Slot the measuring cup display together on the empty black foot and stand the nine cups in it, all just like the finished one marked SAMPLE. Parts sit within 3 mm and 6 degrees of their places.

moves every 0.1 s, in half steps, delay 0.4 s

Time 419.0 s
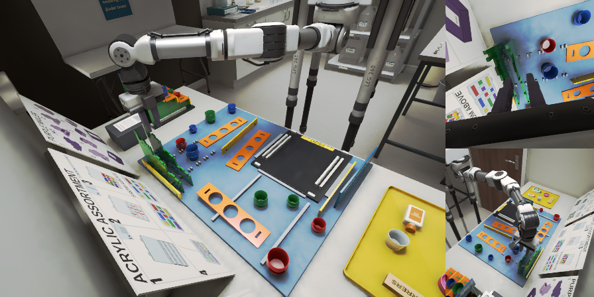C541 R439598389501600500570499571024e527546405

R497546494e497516497
R500548497
R500542500
R500534500
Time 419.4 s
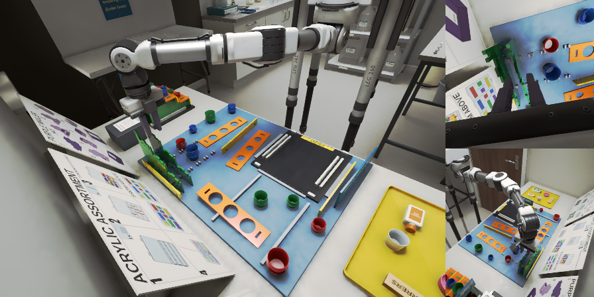C541 R438602388501600500570499572024e527548405

R500524500
R500512500
hold
hold
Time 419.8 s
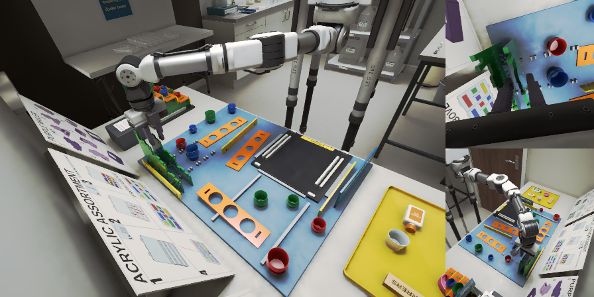C541 R438611388501600500570499571024e527552404

R500500500500500500476
hold
hold
hold
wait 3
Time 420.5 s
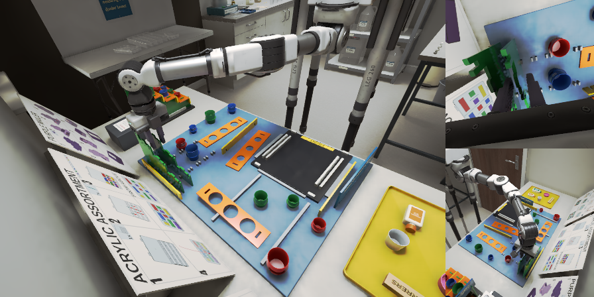C541 R438614388501600500570499572024e527554404

hold
R500492500
R500476500
R500460500
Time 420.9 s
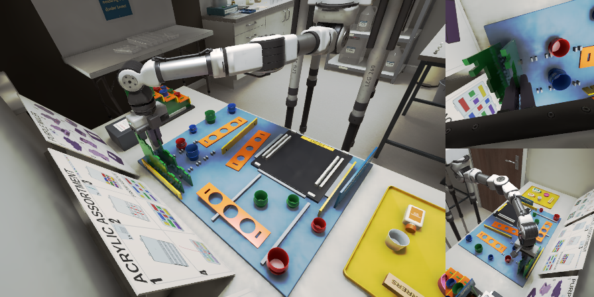C541 R438614388501600500570499572005e527554404

R503446500500504500500
R504454499
R503474497
hold
hold
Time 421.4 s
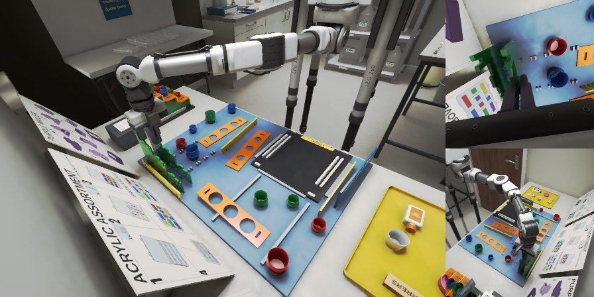C541 R438610388501600500570499572005e527552404

R503480500500504500500
R510460499500510500500e509474498
R524448494500526500500e529464485
R542452490500544500500e546466467
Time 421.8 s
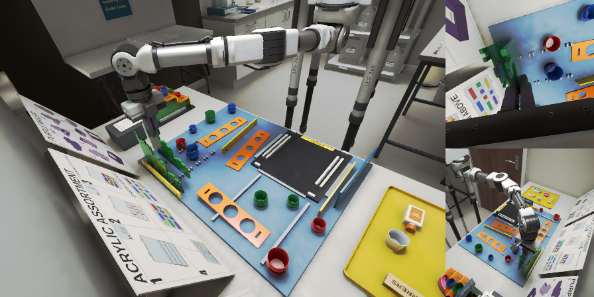C541 R439603387501600500571499570005e527549405

R555468486500556500500e559474455
R559484485500560500500e562484452
R559496485501562499500e560494457
R559498485501564499500e559494461
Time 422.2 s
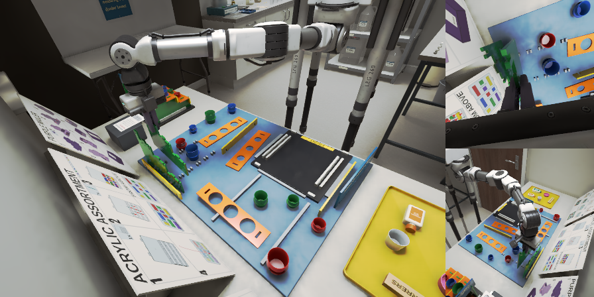C541 R441597387500600500577500564005e529545403

R560500486501564499500e559496464
R560500486500562500500e559498466
R559502485500562500500e558502469
R559502485501562499500e557502473
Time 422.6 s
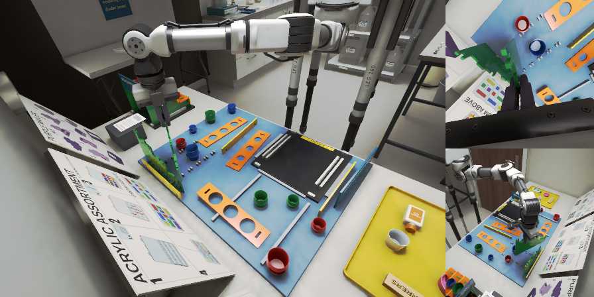C541 R452593384500600500596500527005e542541394

R559500485501562499500e555504475
R559500488500562500500e557504476
R560502486500562500500e556504479
R559502485501564499500e556508482
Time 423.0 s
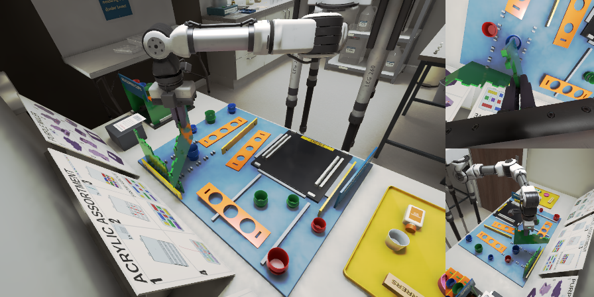C541 R465593381500600501598500481005e555541387

R559502485500564497500e553508485
R557500486499562499500e555506486
R559500485500562500500e556506488
R559500485500562500500e557508489
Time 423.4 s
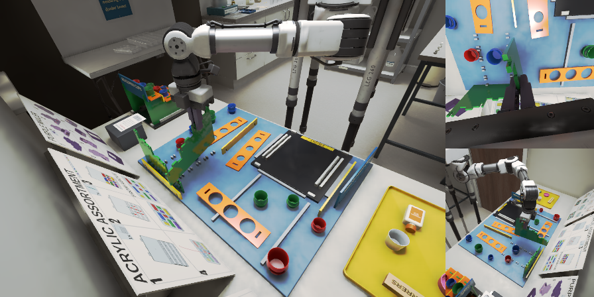C541 R477593378500600501580501441005e567541382

R559502485500564500500e557508492
R560502486500564500500
R560500486501562499500
R559500485500562500500
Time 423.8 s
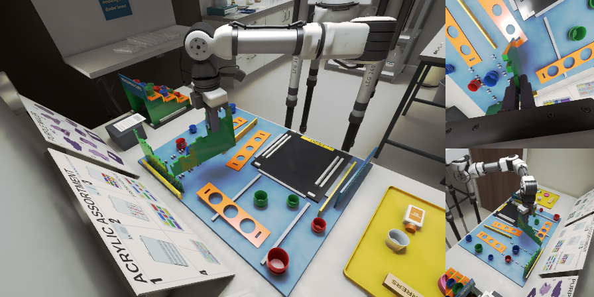C541 R489594375501600501546501411005e578543378

R558502483499564499500e555510499
R559502485499564499500e555506502
R557500486500562500500e554508503
R557500486500562500500e556516503
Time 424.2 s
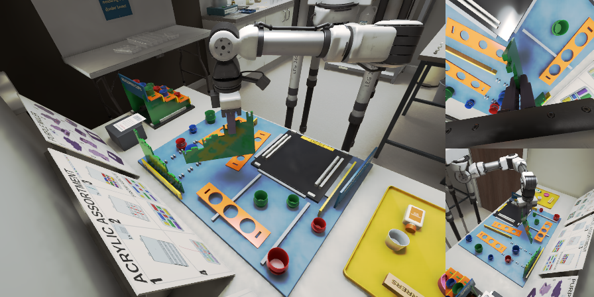C541 R502594372501600501502501400005e590546377

R559500485500562500500e555518504
R559502485500564500500e555514507
R559502485500564500500e555512510
R559500485500564500500
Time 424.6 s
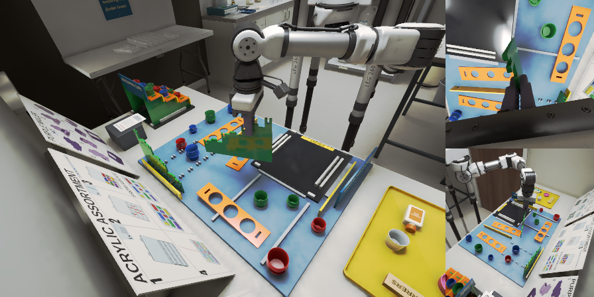C541 R514594369501600500458501409005e602548377

R559500485500562500500e552514513
R557502486500562500500e556486520
R559500485499562499500e558482523
R559500485500564500500e554498521
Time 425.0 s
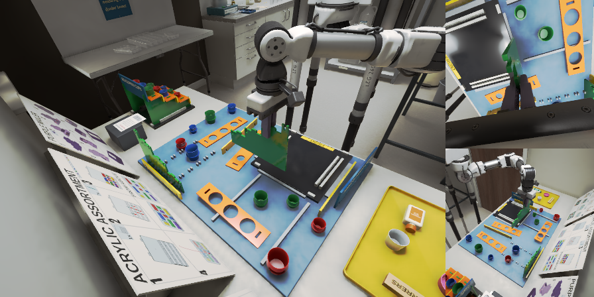C541 R526595366501600500422501437005e613551378

R557500486500564500500e553516520
R557502486500562500500e550522520
R557502486499562501500e550520523
R559500485499562501500e549498528
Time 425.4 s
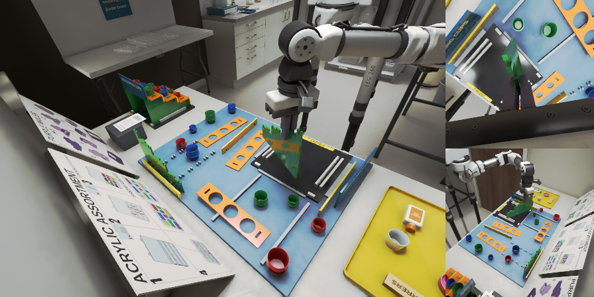C541 R538595363501600499403500477005e625550382

R559502485500564500500e551484533
R556506485500562500500e545494529
R550522487500554500500e540522523
R540540491500544500500e533532519
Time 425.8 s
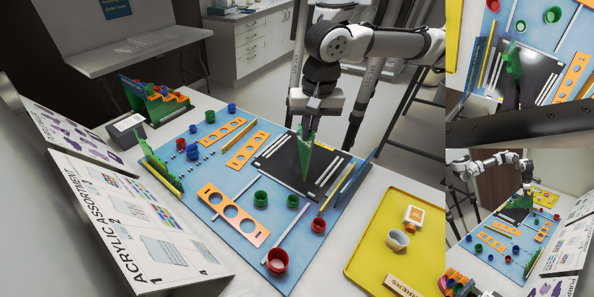C541 R550595360499600499402500522005e635554386

R523546496500528500500
R509542498
R500526500
hold
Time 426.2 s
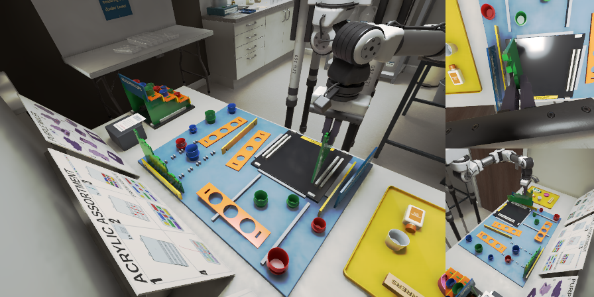C541 R562597357498600499420499561005e645554392

hold
hold
hold
R500488500
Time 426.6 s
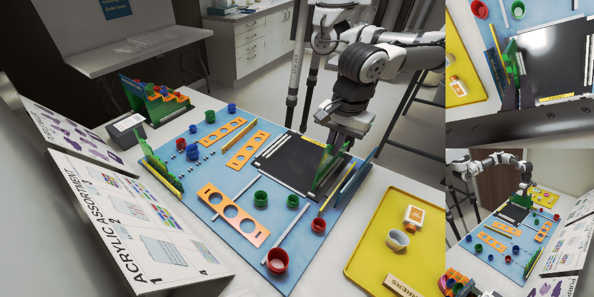C541 R565606357498600499429499570005e647560394

R500478500501500499500
R500476500503500497500
R500486500505500493500
R499504499
R500518500
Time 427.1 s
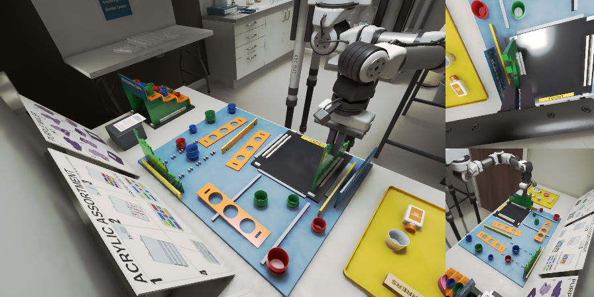C541 R564604357498600499428499570005e647559394

R500516500
hold
hold
hold
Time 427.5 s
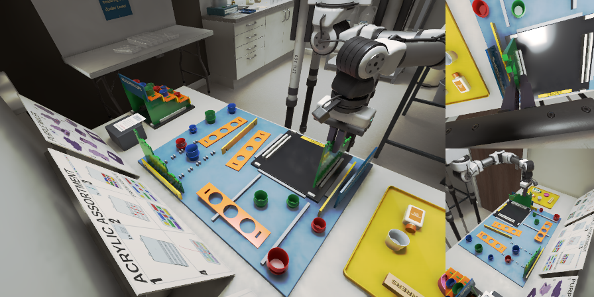C541 R564603356501600501428500570005e645557392

R500506500
R500514500501498499500
R501518501e500502500
R501514501
R503508503
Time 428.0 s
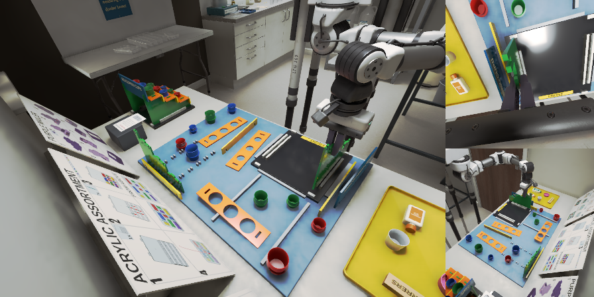C541 R564605357501600501428500570005e645559392

R504504504
R503504503
R501504501503500500500
R499508499503500497500
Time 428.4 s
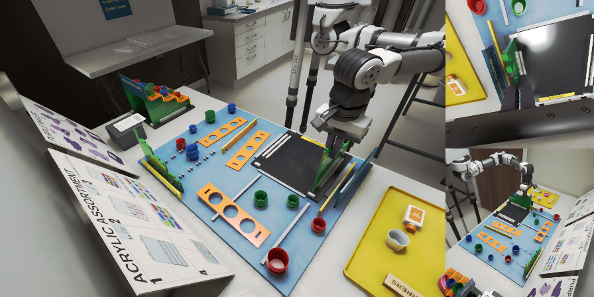C541 R565608357502600502428500569005e645559392

R499510499504500496500
R497512497
R497510497
R499506499501500499500
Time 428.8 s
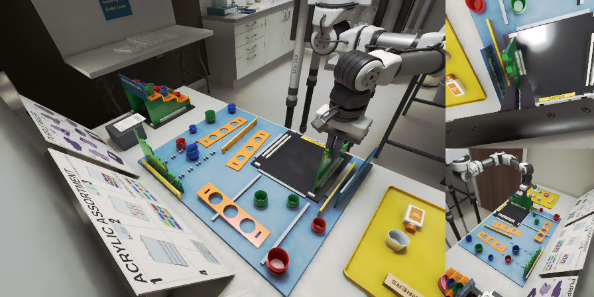C541 R565609357501600502428499569005e646560393

hold
hold
R500504500500500500513
hold
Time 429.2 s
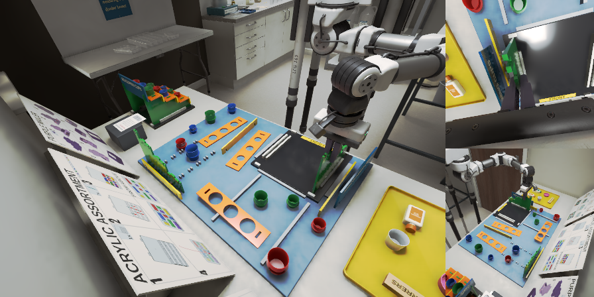C541 R564611356503600504428499569005e644561391

hold
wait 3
R500488500
R500472500
R494452500500496500500e492470497
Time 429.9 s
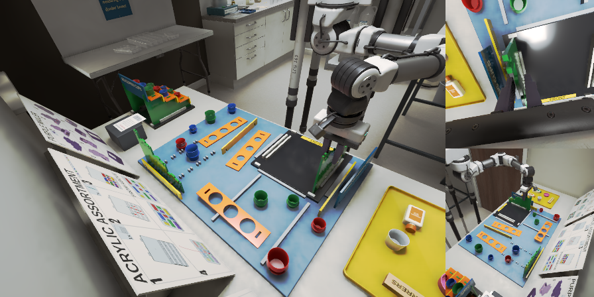C541 R564611356503600504428499569018e644561391

R489434502500488500500e488460495
R467434505499466501500e477460489
R437454508494434503500e461460481
R413476511494410503506e442466471
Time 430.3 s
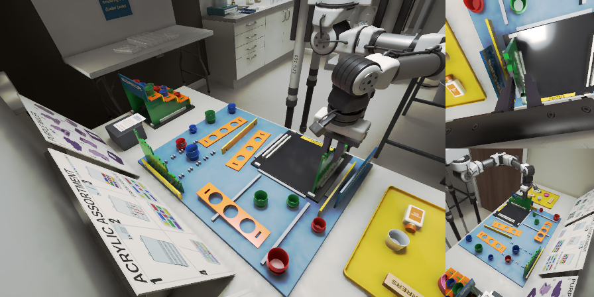C541 R564609356503600504428499569018e644560391

R406488512493402501500e436466471
R407494513493400501500e429466472
R407496513492398500500e424462475
R407496513490398498500e412462477
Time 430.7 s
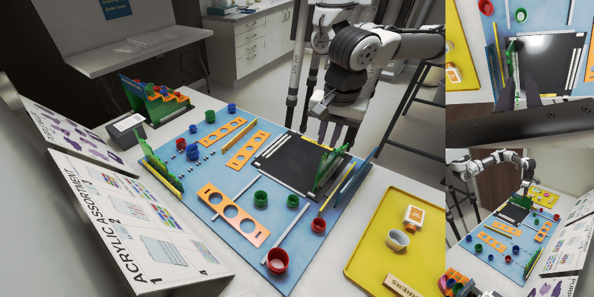C541 R558597357501600503413500549018e639552389

R409498512492398497500e405462481
R407496513493400495500e397466484
R409496515493400495500e393470488
R410496516493400493500e388474495
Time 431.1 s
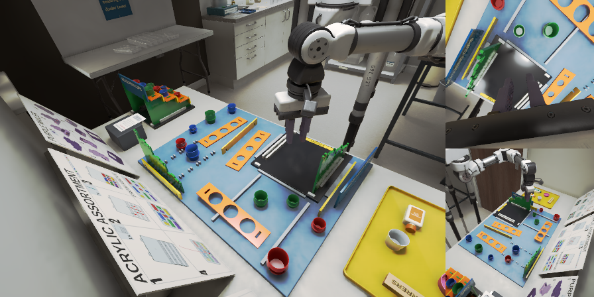C541 R538595360501600498402501481024e624545383

R410496516495398491500e385482501
R408496518498398491500e386494505
R408496518499400493500e389498511
R410496519500400492500e391502517
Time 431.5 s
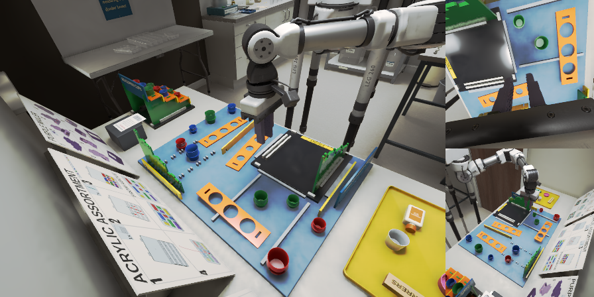C541 R519594363508600496439502421024e603537380

R410494519502400490500e395508521
R407496519503400492500e399514526
R404498519505400493500e405520529
R403496520506398495500e410522532
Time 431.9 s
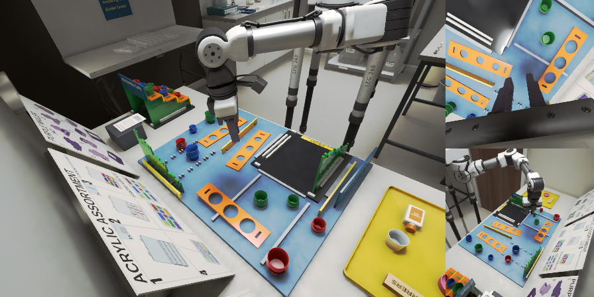C541 R500593366516599503507502400024e580535381

R403496520506398495500e416522535
R401496519506400497500e427522536
R400496517507400499500e431520537
R399496516508400500500e438518539
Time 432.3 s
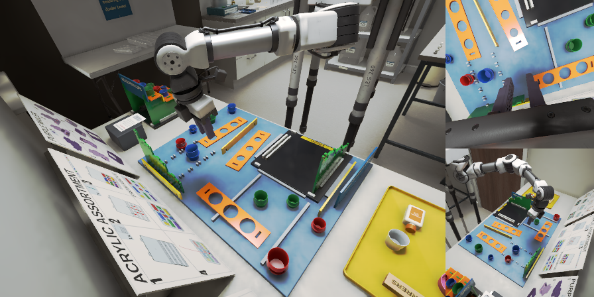C541 R481592370516597517571501429024e558538386

R397496514507400502500
R402506513507402502500
R407520510505408503500
R429532505504430504500
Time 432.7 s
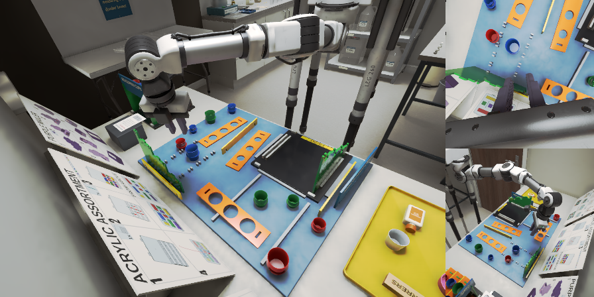C541 R461591374502596529600499494024e541542394

R462540502501462504500
R489536499500486503500
R499520499
hold
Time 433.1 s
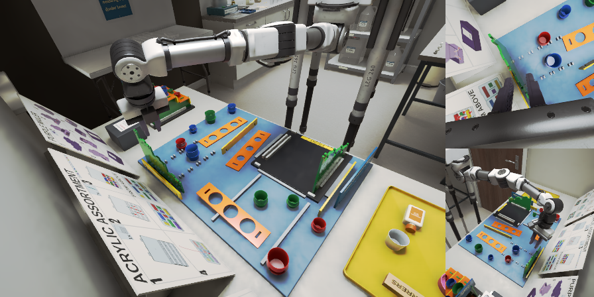C541 R441593377482594528581498559024e531546401

hold
hold
R496512504e497498503
R492526509499502501500
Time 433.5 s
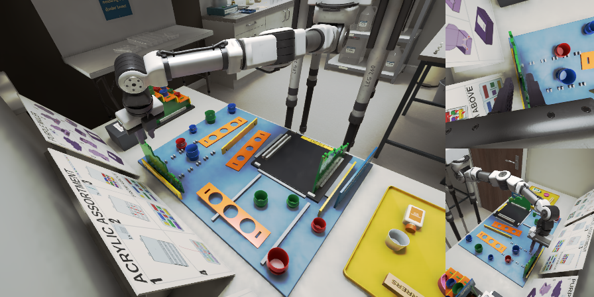C541 R436599377476594525569498572024e532549400

R489538512
R488544511
R488544511
R490540509
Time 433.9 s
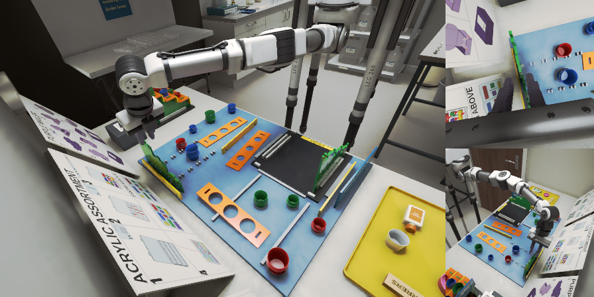C541 R435601378476594525569499572024e532549400

R492532509
R495522507
R497510503
hold
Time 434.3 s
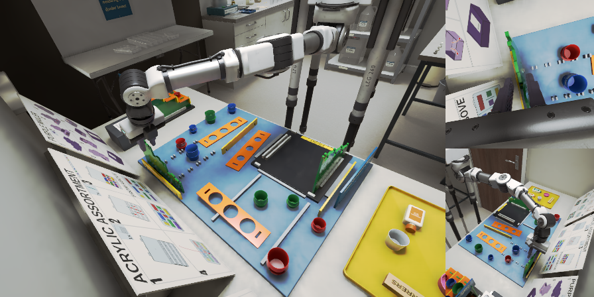C541 R433610380476594524570500572024e531553400

hold
R500500500500500500476
hold
hold
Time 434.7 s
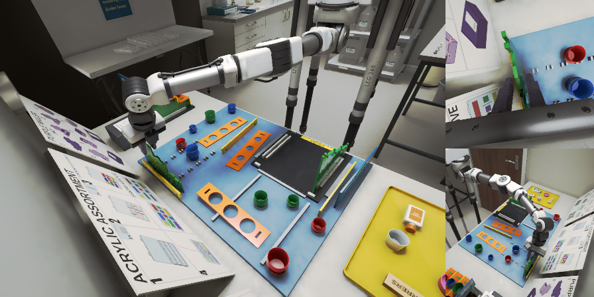C541 R432613381476594524570500572024e530555400

hold
hold
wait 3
R500498500
R500486500
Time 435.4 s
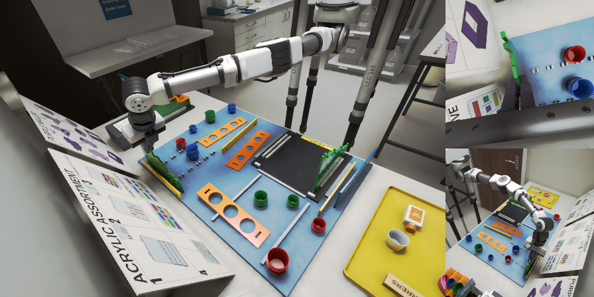C541 R432613381476594524570500572005e530555400

R500468500
R504448502500506500500
R507438502500510500500
R507456502500508500500
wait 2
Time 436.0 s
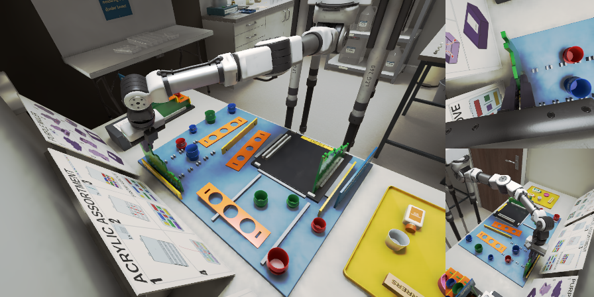C541 R432611381476594525570499572005e530554400

hold
R504482502500506500500
R510466502500514500500
R524464503500530500500e498480507
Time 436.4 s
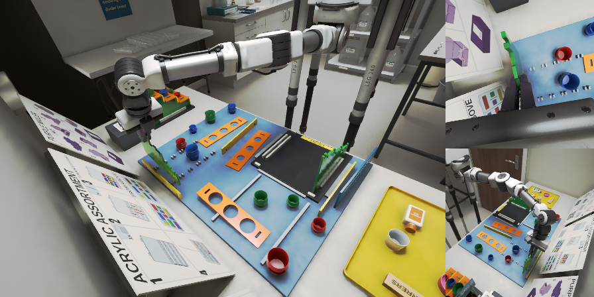C541 R433602381477594526573499568005e530551401

R538476506500544500500
R546488507500556500500
R549494507500560500500
R551498508501562499500
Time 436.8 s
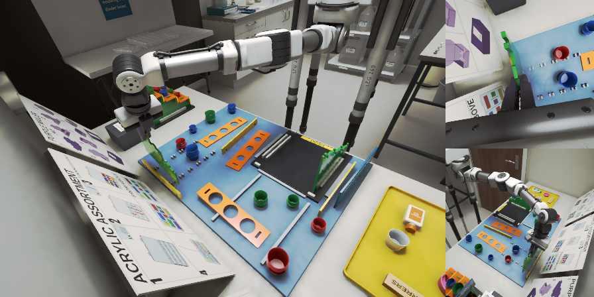C541 R434599382478594527576500565005e530550402

R552498507501562499500
R553500506501562499500
R552500507500562500500e513490488
R551498506500562500500e512488489
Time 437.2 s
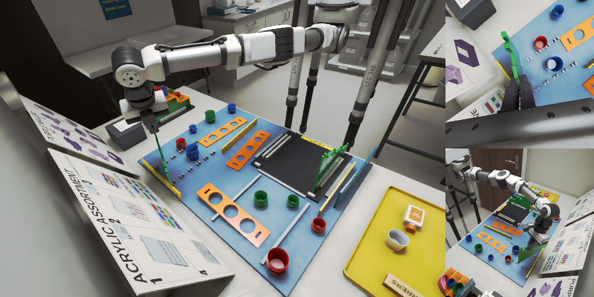C541 R442596383488594533594500533005e531548400

R551496503499562499500e516488491
R552498504501562499500e518492487
R551500503501564499500e521490487
R551498503500562500500e527486482
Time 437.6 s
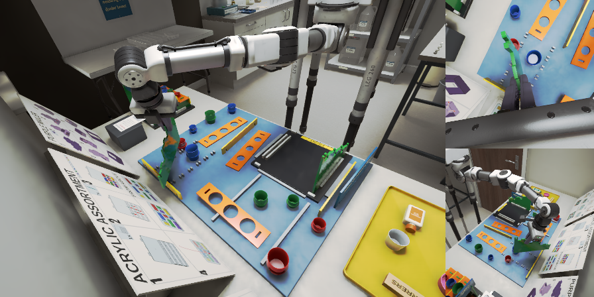C541 R453596384504593536599500489005e534548398

R551498503499562499500e528484483
R549498501500562500500e531482483
R548498500501562499500e531482486
R548498500501562499500
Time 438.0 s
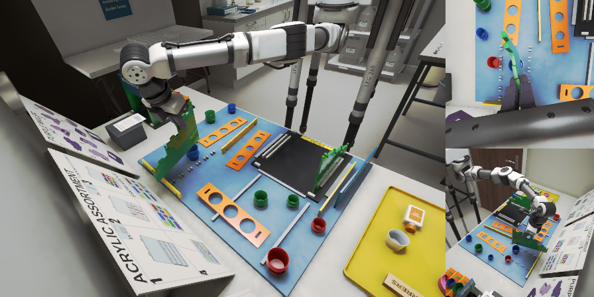C541 R464596385519593531585500447005e538545395

R548498500500562500500
R547498501500562500500
R547498501501562499500e540480485
R545498500500562497500e542480487
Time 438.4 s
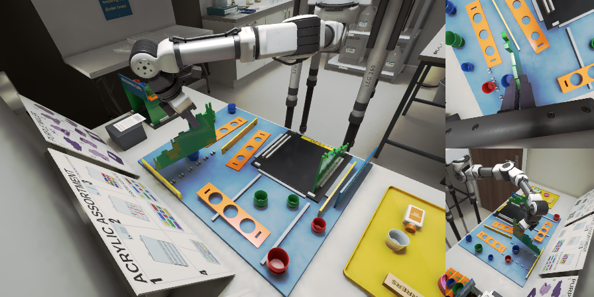C541 R474595385531593519553500415005e544542392

R545498500499562499500e545478487
R545498500500562500500e549482486
R545498500500562500500e552482486
R544498501501560499500e550484487
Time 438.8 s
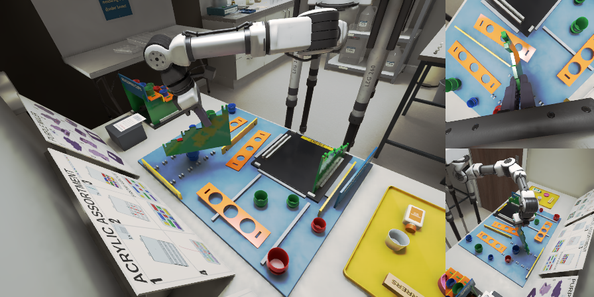C541 R484595386536593505511501401005e553539388

R542498502501560499500e552484489
R541498501500562500500e557486489
R541498501500562500500e560490489
R541498501500562500500e564492491
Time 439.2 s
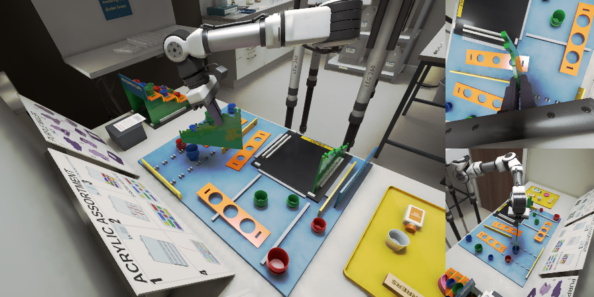C541 R493595385535593488466500406005e563535385

R541500501500560500500e566492492
R540500502500560500500e571496493
R541498504501562499500e573500494
R539498505501562499500e577504496
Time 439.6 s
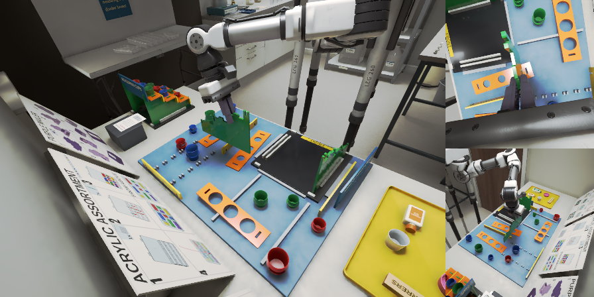C541 R502595386526593474429501430005e574532383

R539498505500562500500e579508499
R539500505500562500500e585512502
R539500505500562500500
R541498507500562500500
